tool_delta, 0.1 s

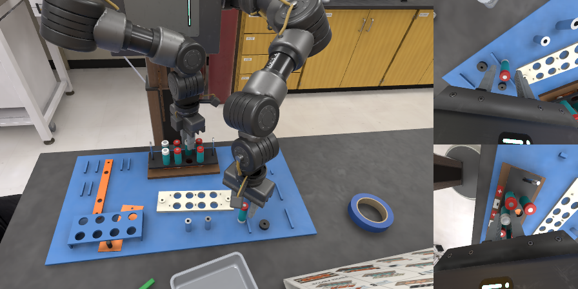R -62 577 611, 0 100 0, 62 0 -78, 20. L 95 592 397, 0 100 1, -80 0 60, 41. Base. Camera 662, 3 69 73, 100 -5 0

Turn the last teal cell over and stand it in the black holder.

R499500501500500500480 L500500500500500500460 B500500500
